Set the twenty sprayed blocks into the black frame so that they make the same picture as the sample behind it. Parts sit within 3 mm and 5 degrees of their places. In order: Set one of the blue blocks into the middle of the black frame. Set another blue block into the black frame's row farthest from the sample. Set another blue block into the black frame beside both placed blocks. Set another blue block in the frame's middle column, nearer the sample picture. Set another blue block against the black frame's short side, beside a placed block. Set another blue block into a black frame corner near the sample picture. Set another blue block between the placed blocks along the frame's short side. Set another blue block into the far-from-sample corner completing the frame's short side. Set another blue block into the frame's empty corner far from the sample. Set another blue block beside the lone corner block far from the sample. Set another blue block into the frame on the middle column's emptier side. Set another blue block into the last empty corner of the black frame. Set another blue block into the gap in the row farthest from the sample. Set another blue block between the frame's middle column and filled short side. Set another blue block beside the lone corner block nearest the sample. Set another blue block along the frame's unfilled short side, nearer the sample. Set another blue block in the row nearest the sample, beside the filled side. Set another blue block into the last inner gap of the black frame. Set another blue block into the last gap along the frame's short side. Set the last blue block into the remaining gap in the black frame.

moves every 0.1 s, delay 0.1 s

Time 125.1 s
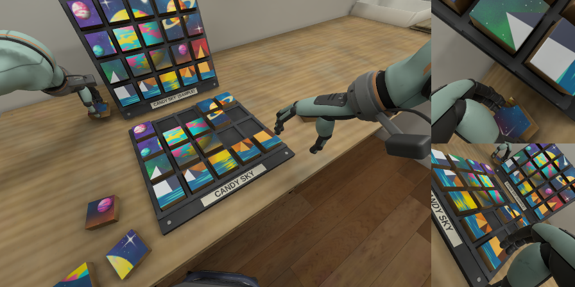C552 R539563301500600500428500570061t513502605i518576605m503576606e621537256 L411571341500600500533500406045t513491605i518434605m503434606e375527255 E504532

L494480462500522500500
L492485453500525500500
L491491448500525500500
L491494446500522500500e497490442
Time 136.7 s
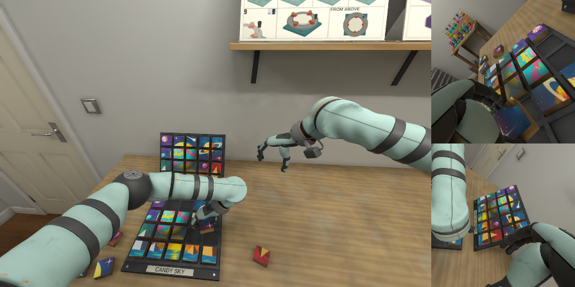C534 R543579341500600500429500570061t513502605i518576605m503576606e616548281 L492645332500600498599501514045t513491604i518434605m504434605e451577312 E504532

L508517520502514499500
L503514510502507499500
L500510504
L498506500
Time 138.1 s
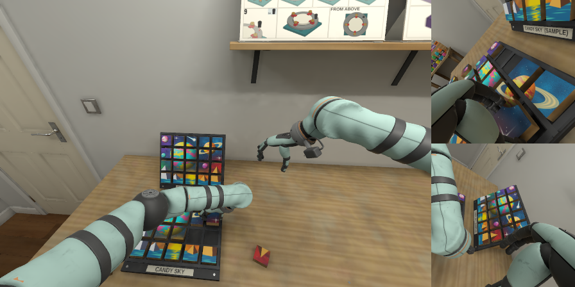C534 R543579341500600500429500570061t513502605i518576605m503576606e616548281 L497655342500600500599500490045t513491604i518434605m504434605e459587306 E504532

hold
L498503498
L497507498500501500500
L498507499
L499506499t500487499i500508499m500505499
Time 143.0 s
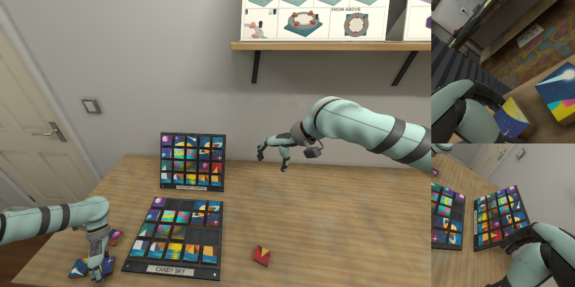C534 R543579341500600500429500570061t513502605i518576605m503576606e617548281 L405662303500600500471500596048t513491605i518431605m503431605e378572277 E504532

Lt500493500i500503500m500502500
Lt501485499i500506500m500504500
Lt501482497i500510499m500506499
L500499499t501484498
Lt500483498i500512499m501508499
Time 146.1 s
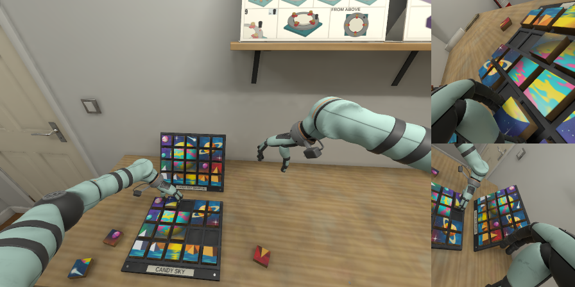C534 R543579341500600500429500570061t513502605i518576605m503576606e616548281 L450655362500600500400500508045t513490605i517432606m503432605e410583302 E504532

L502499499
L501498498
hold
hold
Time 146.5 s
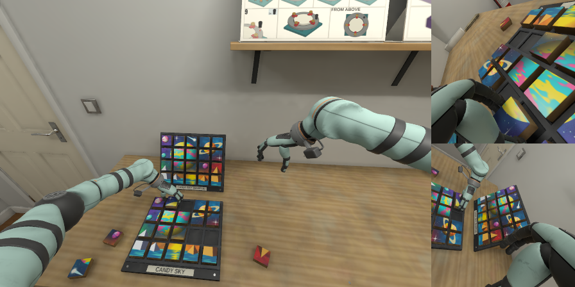C534 R543579341500600500429500570061t513502605i518576605m503576606e616548281 L451656362500600500400500508045t513490605i517432606m503432605e410583303 E504532

L501501499500501500500
L501505498500502500500t500483497
L501506498
L500505499t500487498i500508499m500505499
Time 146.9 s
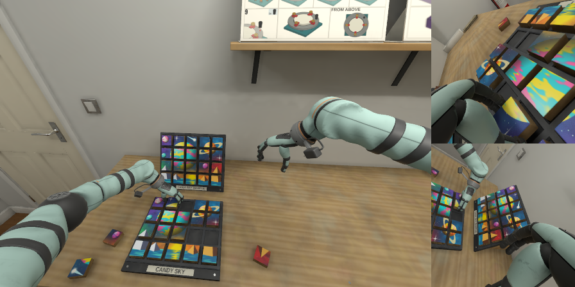C534 R543579341500600500429500570061t513502605i518576605m503576606e616548281 L451658362500600500401500510045t513490604i517432606m503432605e412585303 E504532

L500503499t500495500i500503500m500502500
L500501499t501500500i500499500m500499500
Lt500501500i500498500
Lt500501500i500498500m500498500
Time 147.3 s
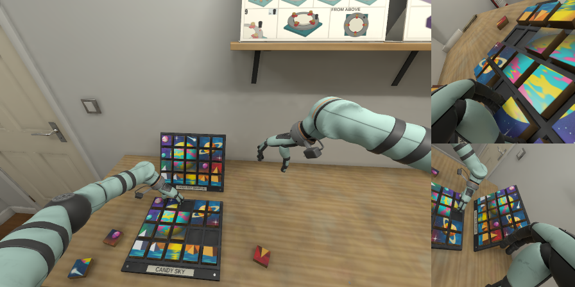C534 R543579341500600500429500570061t513502605i518576605m503576606e616548281 L451659362500600500401500510047t513491605i518431606m503431605e413586303 E504532

Lt500502500i500498500m500498500
L500497498m500498500
L500494498m500498500
L500490499
L500485499
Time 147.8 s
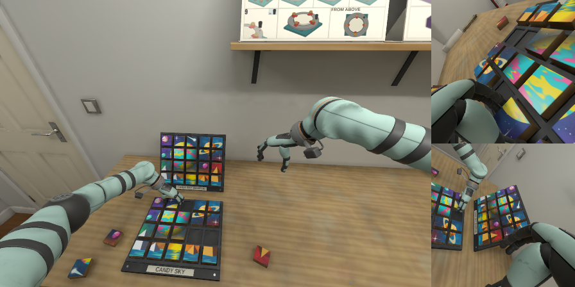C534 R543579341500600500429500570061t513502605i518576605m503576606e616548280 L451658362500600500401500510052t513493605i518429606m503429605e412585303 E504532

L500482498t500499500
L497481496500501500500
L493483493t500503500i500497500m500497500
L484487488500502500500t500505500i500495500m500495500
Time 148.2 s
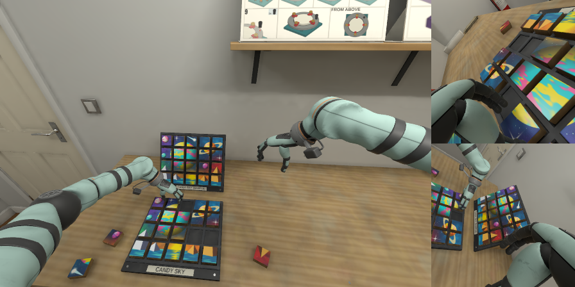C534 R543579341500600500429500570061t513502605i518576605m503576606e616548281 L450651361499600500401499511052t513493605i518429606m503428605e406580302 E504532

L473491481500503500500
L461494472500504500500
L452497465500504499500
L447499462499505499500
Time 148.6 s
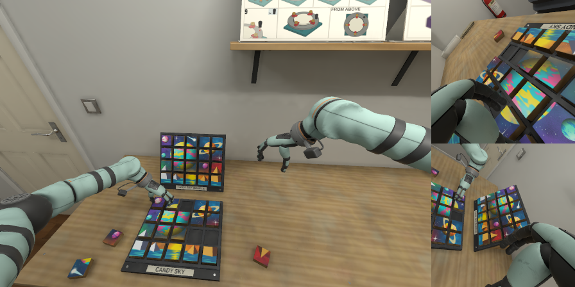C534 R543579341500600500429500570061t513502605i518576605m503576606e616548280 L439648354499600501401499515060t513497605i518424606m503424605e395578295 E504532

L445500461499506500500e469488469
L446501462499506500500
L450503464499505500500
L458508470500504500500
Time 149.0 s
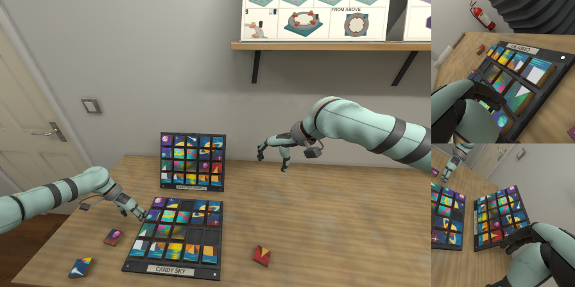C534 R543579341500600500429500570061t513502605i518576605m503576606e617548281 L413648336500600500403500523061t513497605i518424606m503424605e379573278 E504532

L469511477500503500500
L481513485499502500500
L490514492
L497511497500501501500
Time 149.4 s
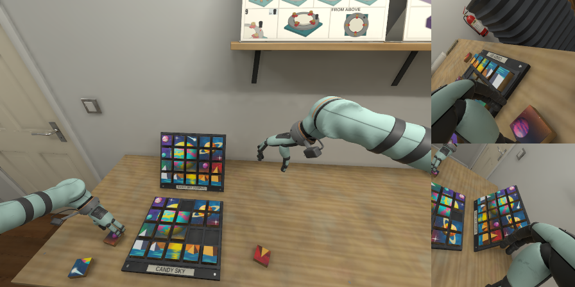C534 R543579341501600500429500570061t513502605i518576605m503576606e617548281 L400654327501600500404501527061t513497605i518424606m503424605e377575274 E504532

L500506499
L501502499
hold
hold
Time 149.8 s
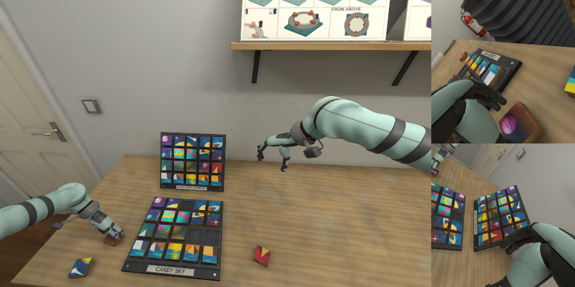C534 R543579341501600500429500570061t513502605i518576605m503576606e617548281 L400657327500600500404500528061t513497605i518424606m503424605e377576274 E504532

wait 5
L501498499
hold
hold
R501500498500499500500 L501505499500499500500t500495500i500504500m500505500
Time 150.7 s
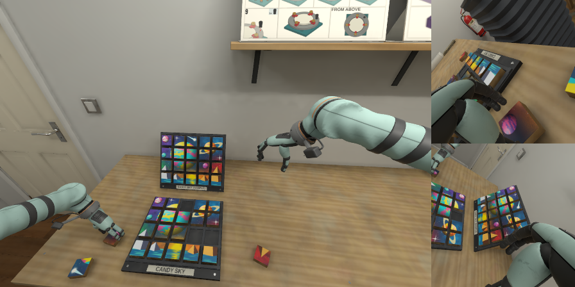C534 R543579341501600500429500570061t513502605i518576605m503576606e617548281 L400657327500600500404500528061t513497605i518424606m503424605e377576274 E504532

R501502497500498500500 L501510500500497500500
R501506496500495500500 L501509500t500495500m500505500
R500510494500491500500 L501506499t500496500i500504500m500505500
R500514492500487501500 L501503499t500496500m500505500
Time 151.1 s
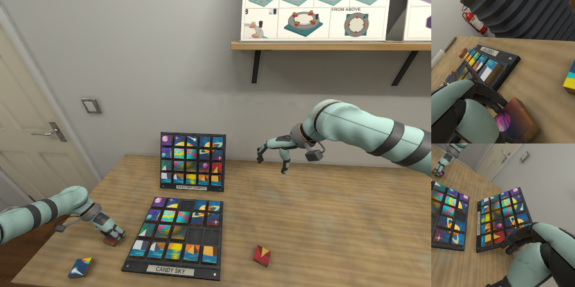C534 R543582340501600500423500564061t513502605i518576605m503576606e617551280 L400662327500600500403500525050t513492605i518428606m503430605e379579275 E504532

R501518490500484501500 L500500499t500496500i500504500m500505500
R501521489500483500500 Lt500501500i500504500m500500499e501505499
R500522488500482500500 Li500504500
R500522488500481500500 Lt500494500i500502500m500502500
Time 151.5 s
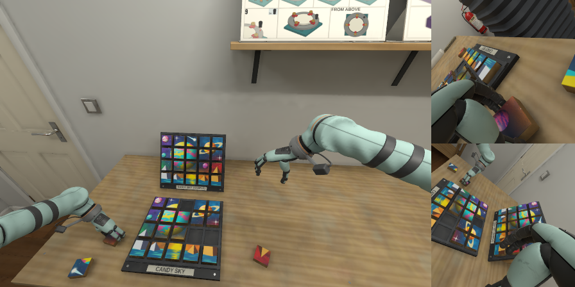C534 R543590336500600501411500545061t513502605i518576605m503576606e618556280 L400662327500600500403500525048t513492605i518432606m503431605e379580275 E504532

R500522489500481500500 L501499499t500486499i500505499m500505500
R500522489500482500500 Lt501481498i500508499m500506500
R500522488500482500500 Li500509499m500506499
R501522489500482500500 L501495499t501482498i500510499m500507499
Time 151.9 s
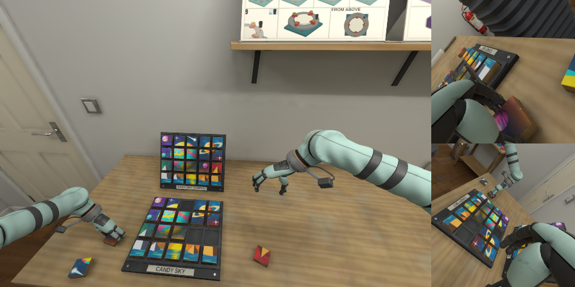C534 R542602331500600501401500515061t513502605i518576605m503576606e617566279 L400662327500600500403500525045t513490605i518432605m503432605e379581274 E504532

R500522489500481500500 L501490499
R500522488500481500500 L503482499
R500522488500481500500 L508475499
R500522488500482500500 L518474499500499500500
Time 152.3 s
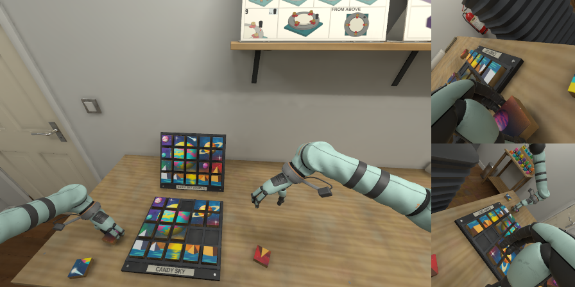C534 R542613326499600500401499485061t513502605i518576605m503576606e615573280 L402655327500600500403500525045t513490605i518432605m503432605e377576273 E504532

R500522488500482500500 L529477499500498500500
R501522489500482499500 L541483499500497499500
R501522489500481499500 L550488500500497499500
R500522489500481500500 L556493500500497500500e507501513
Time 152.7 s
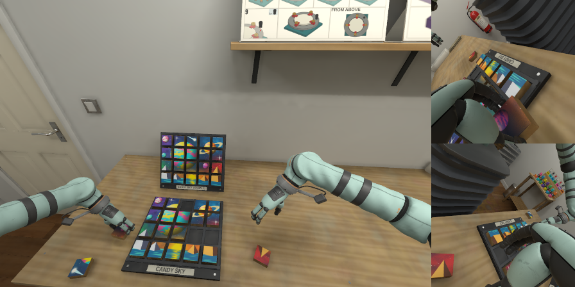C534 R542622323500600500408500462061t513502605i518576605m503576606e612577281 L416649327500600500402500522045t513490605i518432605m503432605e376573273 E504532

R500522489500482500500 L559497500500496500500e510504516
R501522488500482500500 L560498499500496499500e514509519
R500521488500481500500 L559498499500496499500
R500521488500482500500 L559498499500496499500
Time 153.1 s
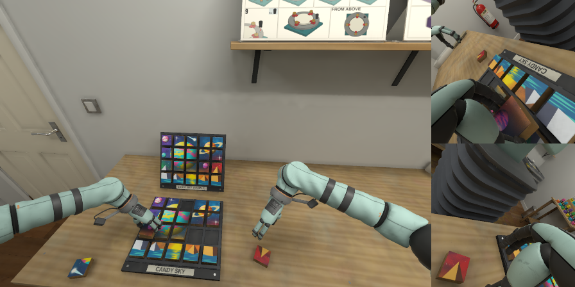C534 R542634317499600500425499434061t513502605i518576605m503576606e607584283 L445648328499600500401499516045t513490605i518432605m503432605e381576281 E504532

R500522489500482499500 L559499499500496499500
R500523489500482499500 L557500500500497500500
R500524490500484500500 L553502500501497500500
R500524491500487500500 L544505499501497500500
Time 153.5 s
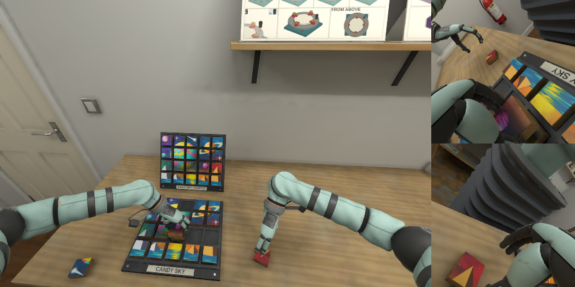C534 R542645313500600499445499416061t513502605i518576605m503576606e602589284 L470649328499600500401499510045t513490605i518432605m503432605e392581291 E504532

R499524493501489500500 L534508499
R499521495501493500500 L521510499500499499500
R500518497 L510510499
R500512498500499500500 L504508499
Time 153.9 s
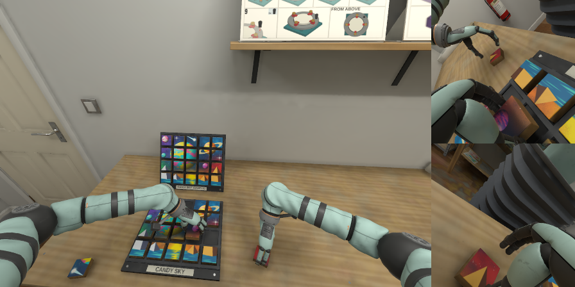C534 R541655311500600499455499411061t513502605i518576605m503576606e598595283 L480653328500600500400500509045t513490605i518432605m503432605e399586295 E504532

R500507499 L501506499
hold
R500500499
hold
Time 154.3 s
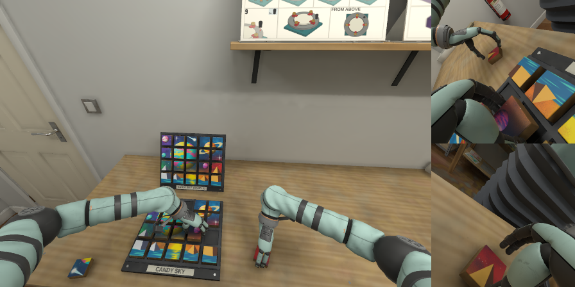C534 R541657311500600499456499410061t513502605i518576605m503576606e597596283 L480655328500600500400500508045t513490605i518432605m503432605e400587295 E504532

hold
R500498499
hold
L499499499
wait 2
L500498498
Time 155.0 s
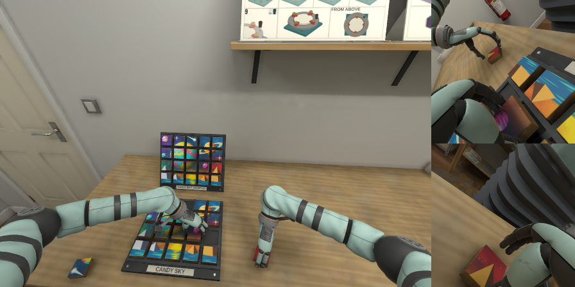C534 R541657311500600499456499410061t513502605i518576605m503576606e597596283 L480655328500600500400500508045t513490605i518432605m503432605e400587295 E504532

hold
hold
R501505499501502500500t500503500i500494500m500495500 L500501500t501483497i499510499m501508498
R502511499501503499500 L500504500500499500500
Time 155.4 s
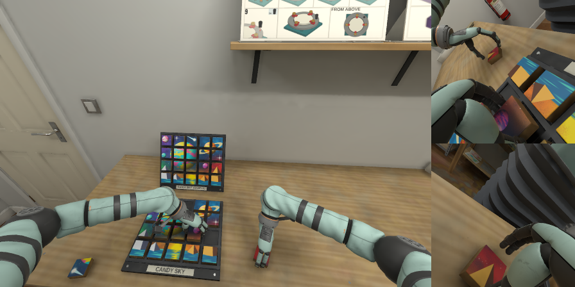C534 R541658311500600500454500411059t513503605i518575605m503575606e597597282 L480656328500600500400500509045t513490605i518432605m503432605e400587295 E504532

R501510499t500504500i500495500m500495500 L500506500e503501502
R501506499t500503500i500495500m500495500 L500506499t501487498i500508499m500506499e503501502
R501503499t500503500i500495500m500495500 L500504499t500495500i500502500m500502500e503503500
Rt500503500i500495500m500495500 Lt500501500i500499500m500499500
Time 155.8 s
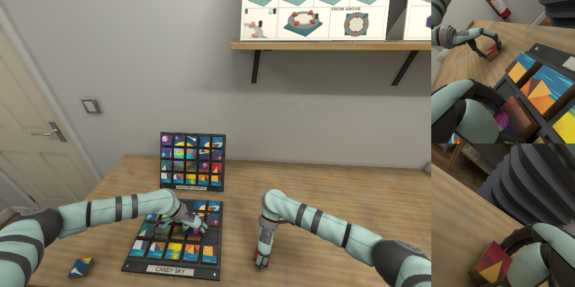C534 R542662311501600500453500412050t513506605i518569605m503569606e596598281 L480658328500600500400500508045t513490604i518432605m504432605e401588295 E504532

R499499499t500500499i500499500m500495500 L500500499i500498500m500499500
Rm500499500 Lt500501500i500498500m500498500
R500499500t500507500i500496500m500499499 L500498499t500502500i500498500m500498500
Rt500515500i499492499m500497499 L500496499
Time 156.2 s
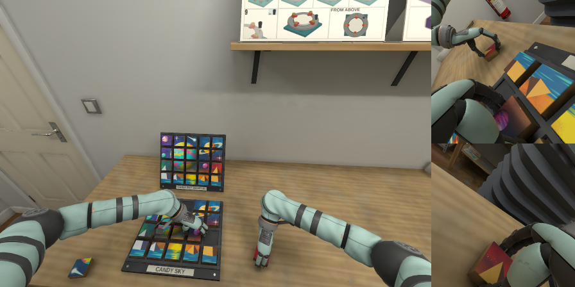C534 R542662311501600500453500412047t513506604i518567605m503567606e596599282 L480659328500600500400500508049t513492605i518430605m504430605e401588295 E504532

R500499499t501518499i499490499m500495499 L500494499
Rm500494499 L500490499
R500495499t501517498i500488498m500492499 L500485499
R500490499 L500482499
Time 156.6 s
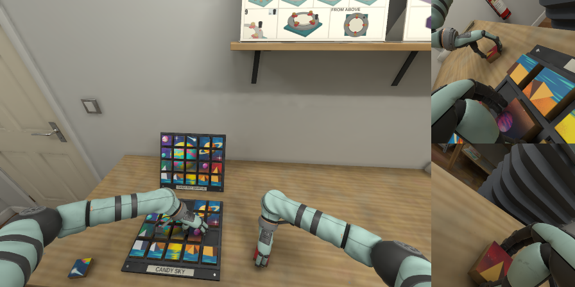C534 R542662311501600500453500412045t513508605i517566605m503567605e596599281 L480656328500600500400500508051t513493605i518429605m504429605e400587295 E504532

R499482499500502500500 L498483498500501500500t500499500
R497476500500506500500 L494484497500503500500t500503500i500497500m500497500
R493475501500512500500 L486487495500506500500t500505500i500495500m500495500
R489477503500519500500 L478491493500509500500m500495500
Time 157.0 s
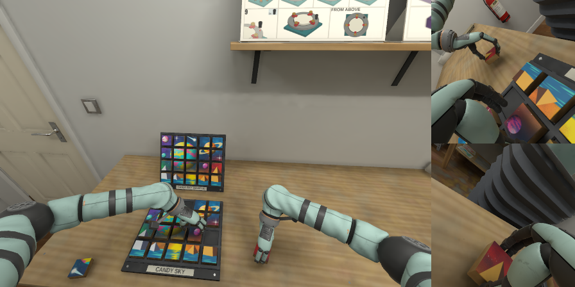C534 R540653312501600500445501417045t513508605i518565605m503566606e600594282 L477649327500600500401500512056t513495605i518426606m504426605e396582294 E504532

R484483504500527501500 L468495490500514500500
R481488505500533501500 L461498488500517500500i500499500
R479493506500538500500 L456499487500518500500
R477498507500540500500 L454499487500519501500
